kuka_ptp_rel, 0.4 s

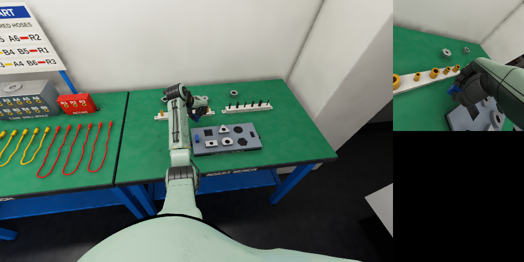R joints 18 37 75 -28 -87 47, 719 -302 77, 0 0 -100, 34 -94 0, 13, tips 20 39 148, 31 72 150, 9 71 150, -14 49 72. Torso joints 617. Base. Camera 101 -31 772, 58 -26 -77, -41 -91 0

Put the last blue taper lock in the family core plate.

PTP_REL {A1 7.03, A2 -1.47, A3 4.21, A4 -1.73, A5 -4.47, A6 2.40}
GRIP(0.1)
SET_ring({ring_x 0.0, ring_y 0.8, ring_z -2.8})
